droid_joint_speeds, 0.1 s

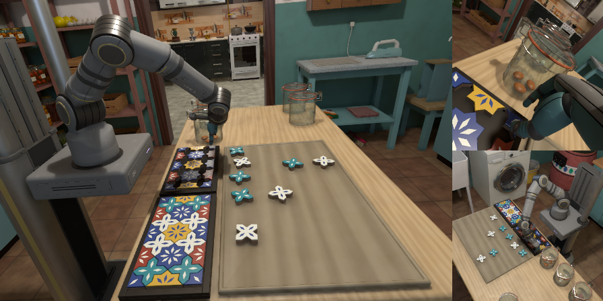R joints 36 45 49 109 13 45 -90, 400 157 834, -20 7 -98, 2 100 7, 16, tips 13 19 104, 13 60 105, 5 36 62. Torso joints 507. Base. Camera 491 -727 1223, -4 90 -44, 100 1 -8

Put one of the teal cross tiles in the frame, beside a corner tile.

[-0.03, 0.00, -0.01, -0.20, -0.07, 0.17, -0.02, 0.73, 0.000, -0.010, 0.000, 0.000, 0.010, 0.000, 0.000, 0.000, 0.000, 0.000, 0.000, 0.000, 0.00]
